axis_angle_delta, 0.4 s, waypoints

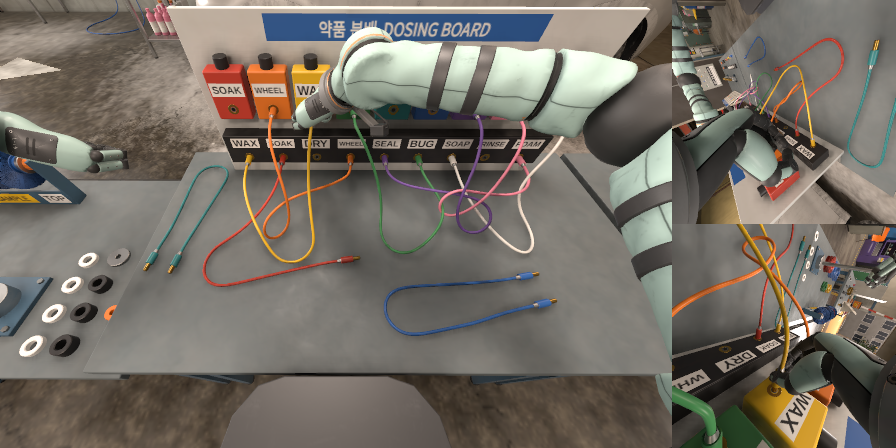R 627 45 1043, 82 1 -57, -20 94 -28, 5, tips 16 36 103, 15 54 93, 3 53 106. L 473 349 1075, 81 1 -59, 19 94 27, 0, tips 15 -31 91, 15 -47 92, 5 -37 63. Base. Head 0 45. Camera 155 2 1328, 59 0 -81, 0 -100 0

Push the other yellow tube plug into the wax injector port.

right position: 0.4 0.0 -0.1; rotation: 0.23 0.39 -0.89 0.1; gripper: 0.0; thumb: 0.1 2.7 -1.7; index: 0.0 -0.7 -0.2; middle: 0.0 -0.9 -0.4
left position: 0.0 0.0 0.0; thumb: 0.0 0.0 -0.1; index: -0.1 0.0 0.0; middle: -0.1 0.0 0.0
base: 0.0 0.0 0.0
